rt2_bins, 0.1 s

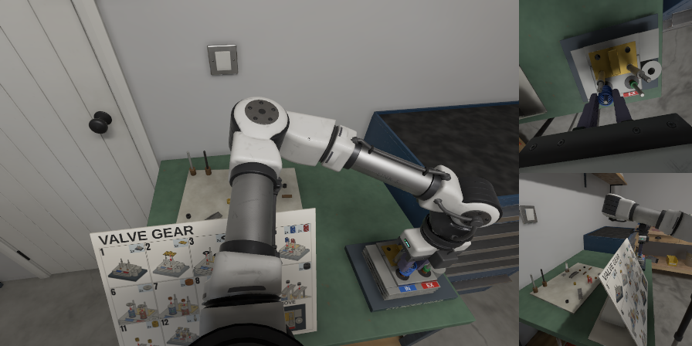R 457 -382 120, 0 0 -100, 0 -100 0, 25. Base. Camera 251 -11 658, 71 -10 -70, -13 -99 0

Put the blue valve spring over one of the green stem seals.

0 128 128 125 128 128 128 203 128 128 128
